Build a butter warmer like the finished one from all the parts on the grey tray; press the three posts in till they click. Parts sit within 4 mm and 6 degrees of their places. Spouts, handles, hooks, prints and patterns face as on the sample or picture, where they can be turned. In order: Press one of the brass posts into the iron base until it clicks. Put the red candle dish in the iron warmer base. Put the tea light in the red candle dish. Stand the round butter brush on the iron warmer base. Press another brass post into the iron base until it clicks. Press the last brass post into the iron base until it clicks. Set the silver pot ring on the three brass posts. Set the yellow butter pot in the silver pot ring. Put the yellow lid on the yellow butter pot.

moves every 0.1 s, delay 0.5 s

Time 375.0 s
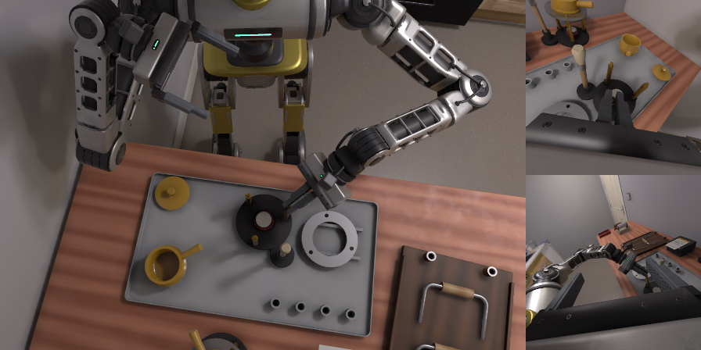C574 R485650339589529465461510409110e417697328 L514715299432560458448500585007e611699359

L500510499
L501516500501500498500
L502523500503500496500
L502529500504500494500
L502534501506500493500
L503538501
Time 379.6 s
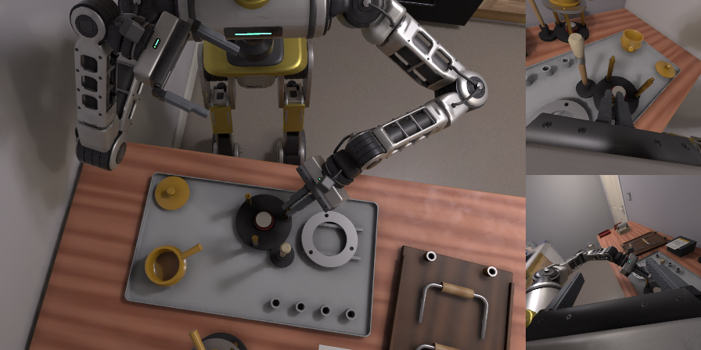C574 R485650339589529465461510409110e417697328 L514720299432561458448501585007e611701360

L500505501503500498500
L499498501502500500500
R500500500 L499496501
hold
hold
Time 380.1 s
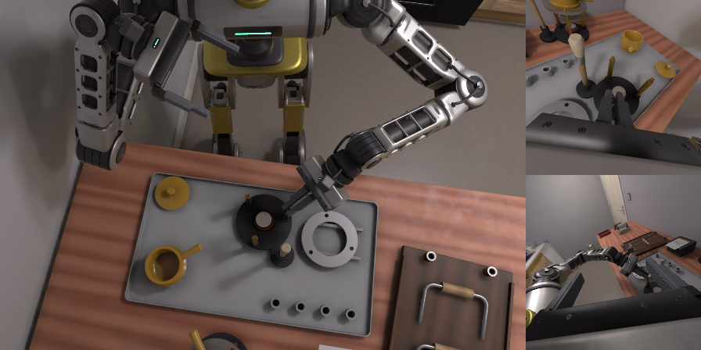C574 R485651339589529465461510409110e417698328 L514720299432560457448501585007e611701360

hold
L500497500499500501533
hold
hold
hold
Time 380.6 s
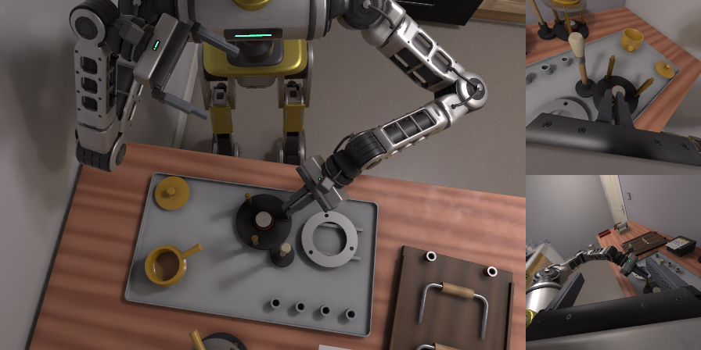C574 R485651339589529465461511409110e417697328 L514720299433561459448500585007e610701360

hold
hold
hold
hold
hold
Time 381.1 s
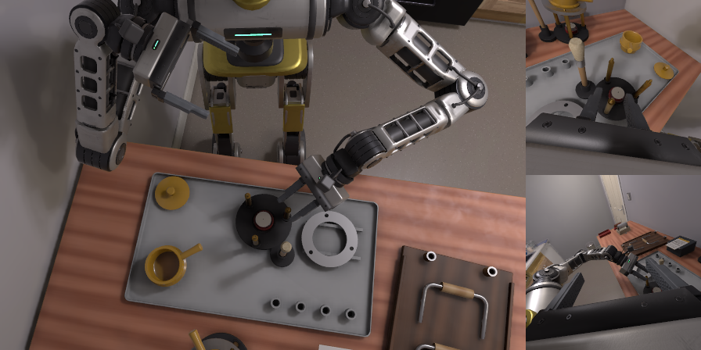C574 R485651339589529465461510409110e417697328 L514719299432561458448500585040e610701360

hold
L504491502
L508483504e508486504
L516484503500497499500e511485509
L523493500501493499500
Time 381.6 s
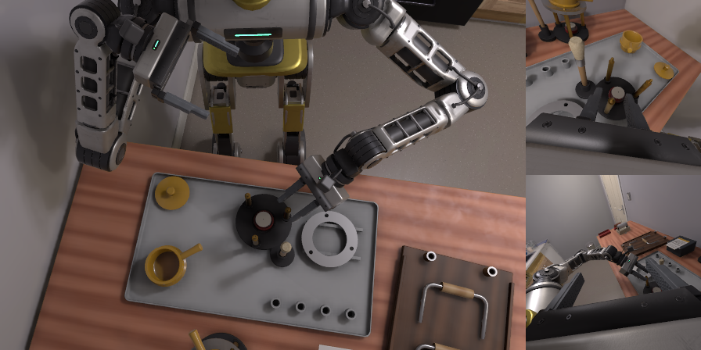C574 R485651339589529465461510409110e417697328 L514719299432561458448500585040e611701360

L527515494502488498500
L528536489502485498500
L522544490501487498500
L514541493501490498500
L507531495
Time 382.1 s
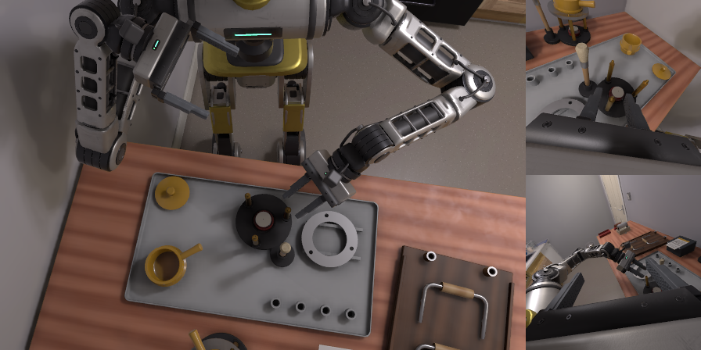C574 R485651339589529465461510409110e417697328 L516714300433561458447500585040e613697362

L502521497500498500500
L501511499
hold
L500500500
hold
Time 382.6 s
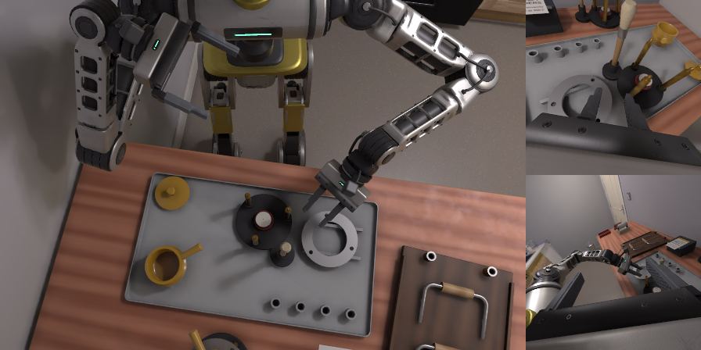C574 R485651339589529465461510409110e417697328 L529728296445564446430500571040e616700370

hold
L499506499
L498512498
L498514498
L499512499
L499507500
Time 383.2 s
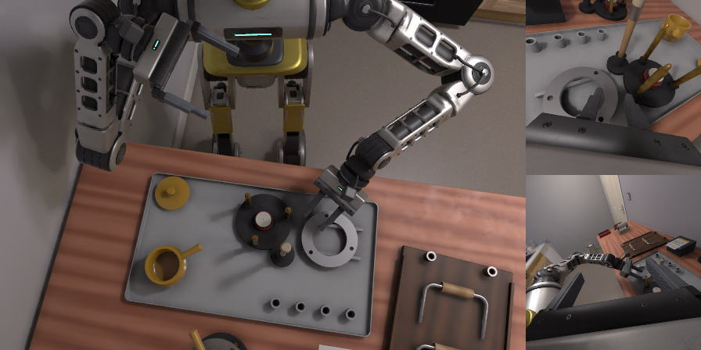C574 R485651339589529465461510409110e417697328 L531736295447564444428500569040e616702371

hold
hold
L500500500500500500460
hold
hold
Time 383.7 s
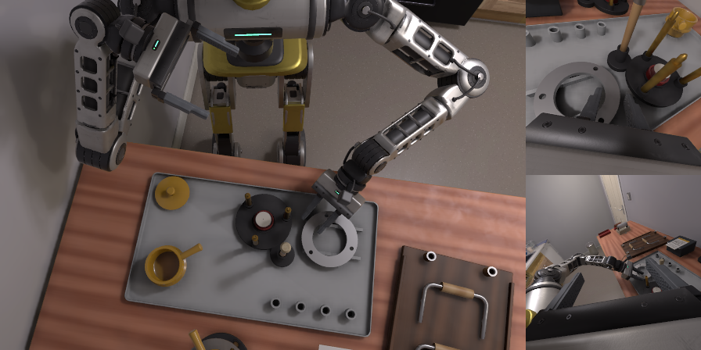C574 R485651339589529465461510409110e417697328 L530742295447564445428500569040e615704371

hold
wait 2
L500490500
L501478499500498500500
L501465499500495500500e502488493
L500456500500492500500e500488490
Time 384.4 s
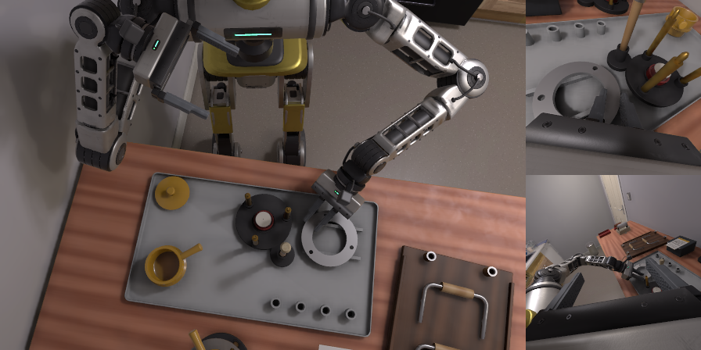C574 R485651339589529465461510409110e417698328 L530742295447564444428500569024e615705371

L494452505500488499500e496493484
L486454511499486500500e487498475
L475466519499485500500
L465478525500484500500
L458486523500483500500
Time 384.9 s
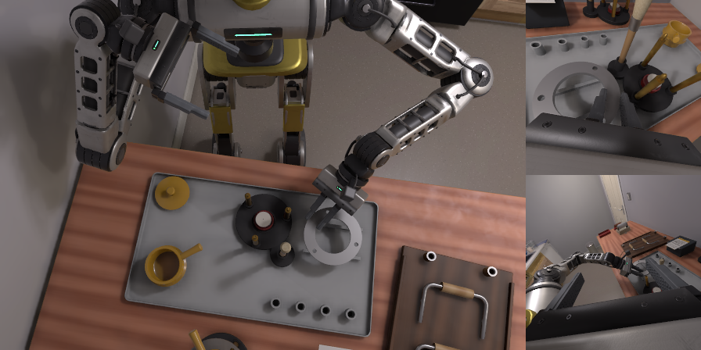C574 R485651339589529465461510409110e417698328 L530733294449564443425500566024e615702369

L453491515500484500500e431502443
L451496502500485500500e432484449
L452499489500486500500e439471459
L457503483500489500500e449471472
L464507483500492500500e460476483
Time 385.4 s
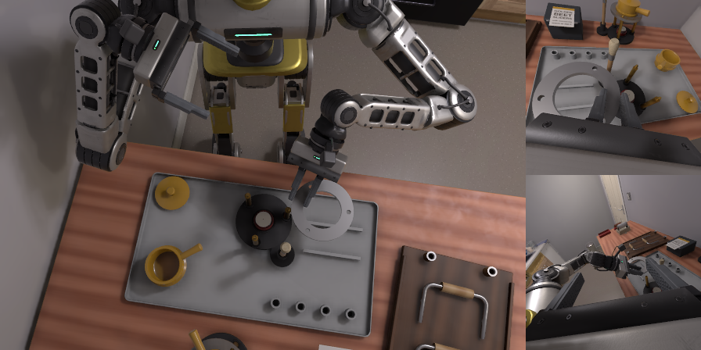C574 R485651339589529465461510409110e417697328 L518712304469565430409500541024e605703353

L476511488e478482491
L487513493e492487496
L495509497e498495499
Le499499500
hold
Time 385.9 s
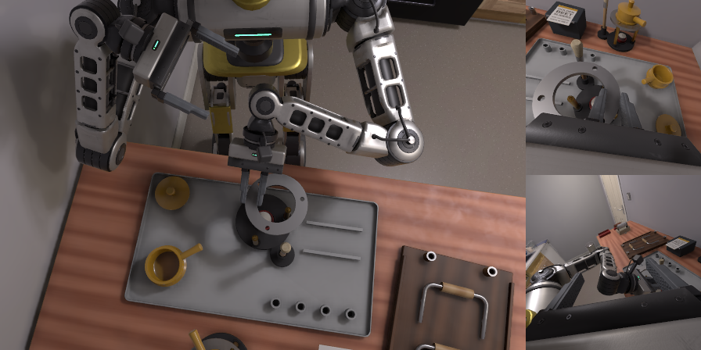C574 R485651339589529465460510409110e417697328 L493711301488564424401501516024e570695328

hold
L501502500500501499500e503494499
L501504500500502499500e505492499
L500507500e503496500
L500509501500501500500e502496500
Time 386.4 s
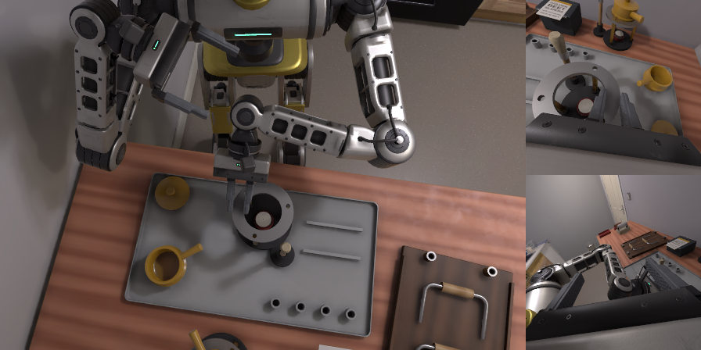C574 R485651339589529465461510409110e417698328 L488715298489564424401500515024e564689326

L500509501e501496500
L500507500e502494499
hold
hold
hold
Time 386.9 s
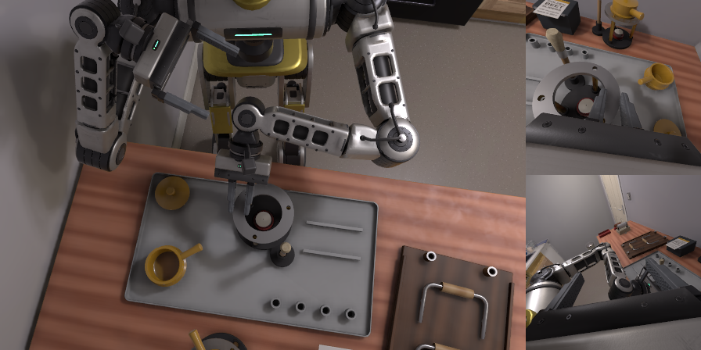C574 R485651339589529465461510409110e417697328 L488718298488565425401501517024e565687326

L500500500500500500540
L500500500500500500540
L500500500500500499540
L500500500500500499540
L500500500500500500535
hold
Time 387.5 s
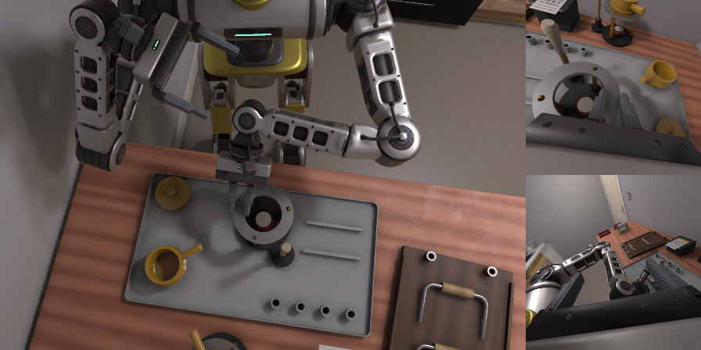C574 R485651339589529465461510409110e417697328 L488720298487564425401501517024e566685326

hold
hold
L500491502
L500482502500501500500
L496477495500505500500
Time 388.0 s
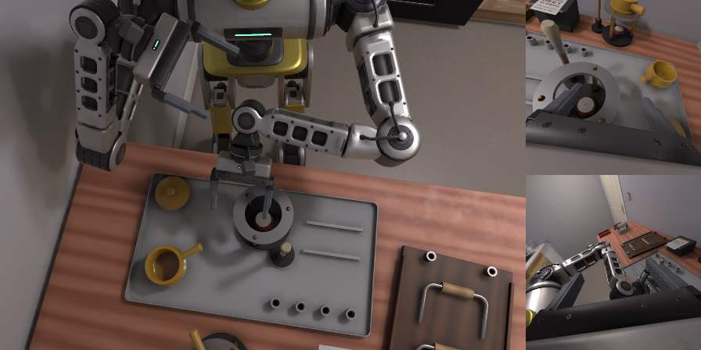C574 R485651339589529465461510409110e417697328 L488720298488564424401501517105e565685325

L492479485501510499500
L488489474502514499500
L485500467502517499500
L483506466501518499500
L481507468501518500500
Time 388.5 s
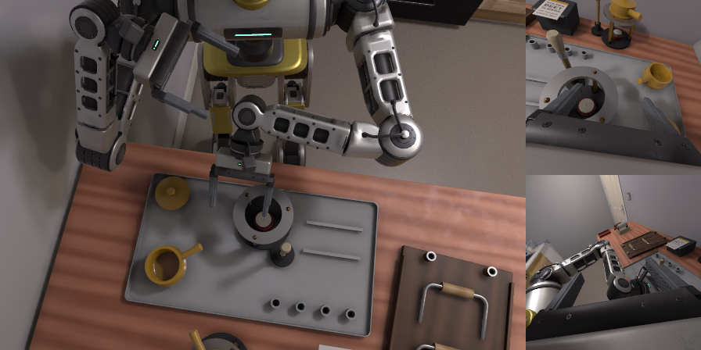C574 R485651339589529465461510409110e417697328 L488715298486564425402501519105e566683325

L477508473502518500500
L473509478502518499500
L469511484501518499500
L466512489501518499500
L462514494502518499500
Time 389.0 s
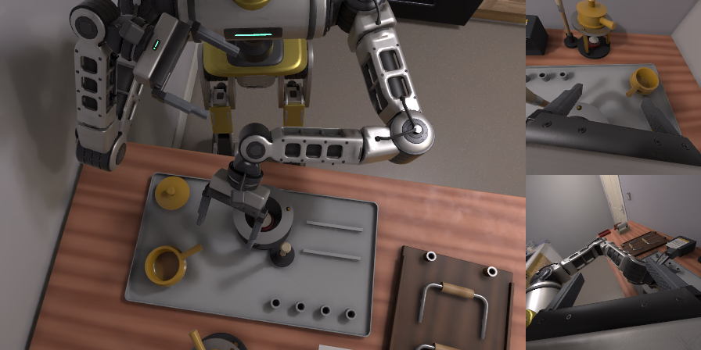C574 R485651339589529465461510409110e417697328 L480712283467567433411502546105e570681326

L459515497502517499500
L460517498501515499500
L465519498501512500500
L475518497500506500500
L486514497
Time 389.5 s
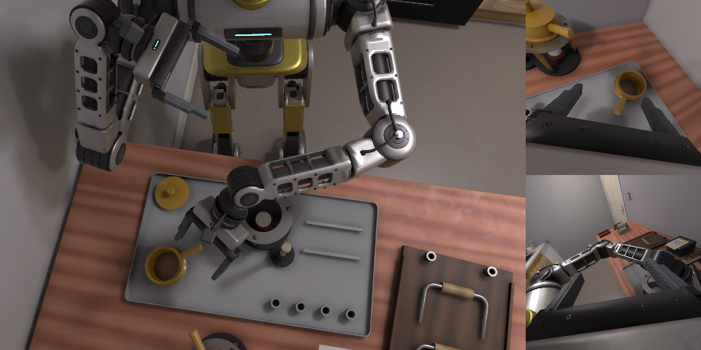C574 R485651339589529465460510409110e417697328 L464717273448570450431501573105e562682325

L494509499
L499503500500500500500
hold
hold
L498506499
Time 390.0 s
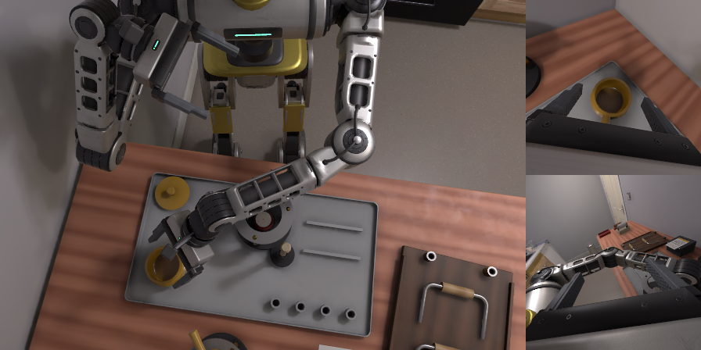C574 R485651339589529465460510409110e417697328 L446726271440571463448500585105e544687325

L497512498
L496515498
L496515497
L496513497
L497511499
L499506499
